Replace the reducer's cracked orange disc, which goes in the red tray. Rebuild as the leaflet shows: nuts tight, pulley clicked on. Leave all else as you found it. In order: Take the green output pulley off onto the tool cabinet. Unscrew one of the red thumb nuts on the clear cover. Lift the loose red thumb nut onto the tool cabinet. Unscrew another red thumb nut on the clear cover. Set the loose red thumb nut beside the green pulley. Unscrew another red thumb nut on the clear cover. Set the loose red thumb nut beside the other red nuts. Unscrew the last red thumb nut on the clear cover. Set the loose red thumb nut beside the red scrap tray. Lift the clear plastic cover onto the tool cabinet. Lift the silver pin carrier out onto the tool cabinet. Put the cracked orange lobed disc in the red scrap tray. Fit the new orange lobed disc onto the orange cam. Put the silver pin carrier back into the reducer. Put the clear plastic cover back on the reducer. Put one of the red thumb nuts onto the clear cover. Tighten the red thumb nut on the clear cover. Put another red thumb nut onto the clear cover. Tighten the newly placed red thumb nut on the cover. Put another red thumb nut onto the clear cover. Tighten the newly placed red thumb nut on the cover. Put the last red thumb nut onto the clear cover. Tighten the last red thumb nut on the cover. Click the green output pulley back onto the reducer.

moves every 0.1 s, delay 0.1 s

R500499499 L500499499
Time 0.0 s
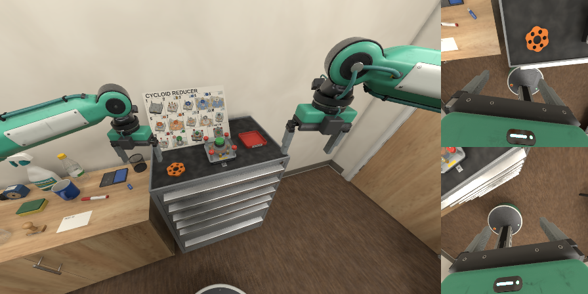C540 R561569330501600500600499501110e642528289 L433596346500600500600500501110e357553293

B503500505
B511500519
B521501537
B530501551
B535502559
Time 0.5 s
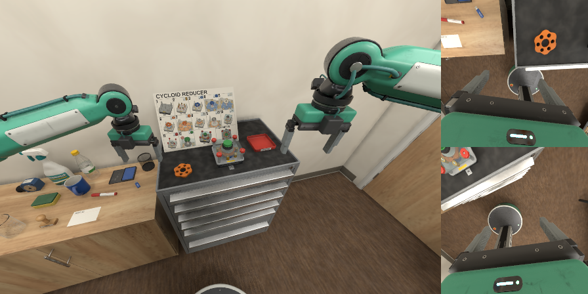C540 R561569331500600500600500501110e642528291 L433595347500600500600500501110e357554294

B537502562
B534502558
B528501548
B519501533
B509500516
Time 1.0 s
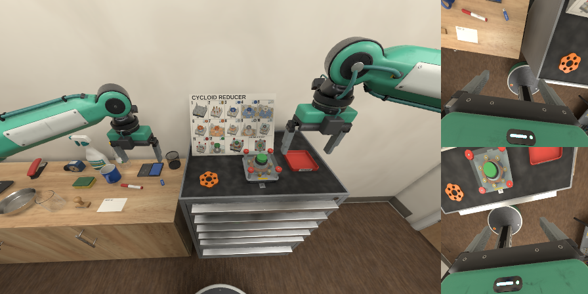C540 R561569329501600499600499501110e643528288 L433596345500600499600500501110e358553291

hold
hold
hold
hold
hold
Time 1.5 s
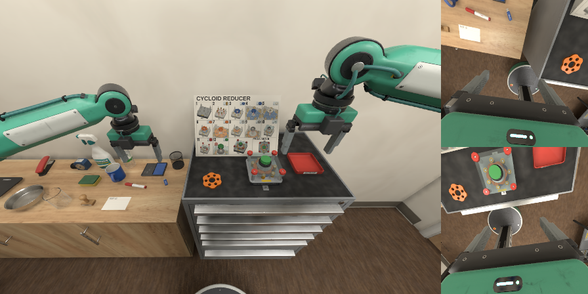C540 R561569330501600500600499501110e642528290 L433595346500600500600500501110e357553293

hold
hold
hold
hold
R497503507 L495490499
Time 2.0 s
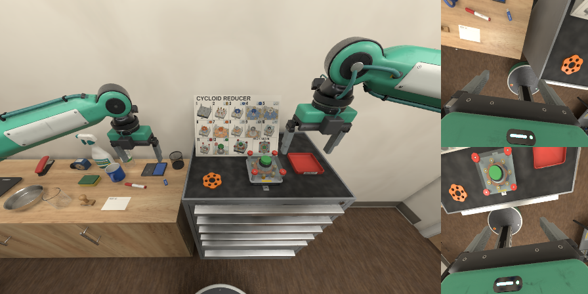C540 R561569330501600500600499501110e642528290 L433596346500600500600500501110e357553293

R493507516 L489479499
R488511527 L483469499
R484515535 L481464498
R481518541501499501500e476502529 L484469498
R481519543e474502529 L489479499
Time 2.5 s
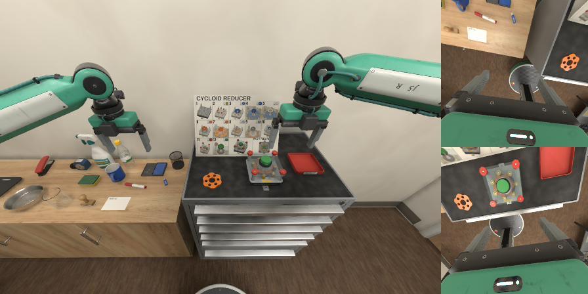C540 R554576346501600499600499501110e634529301 L425580346500600500600500501110e355549289

R483520540e475505527 L495490499
R486521534e478508524
R489521525e483509519
R493520517e488509514
R497517508e493507508
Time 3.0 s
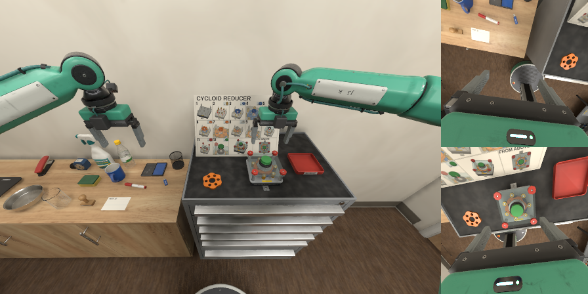C540 R547588363500600500600500502110e624533312 L424578346500600500600500501110e355549288

R499513502e498507504 L501498498
R500507499500499500500 L501498498
R501502499
hold
hold
hold
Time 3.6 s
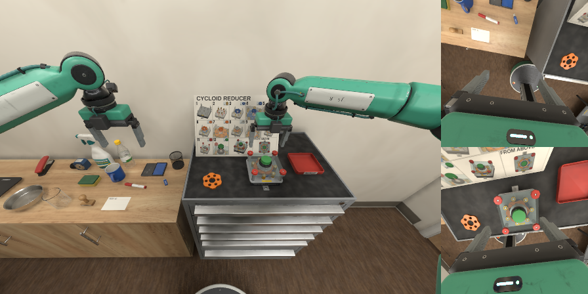C540 R547592364500600500600500502110e624534313 L424578346500600500600500501110e355548288

hold
hold
R501499498 L501498498
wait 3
R504507497500500500460
R507517495500500500460
R508529494500500500460
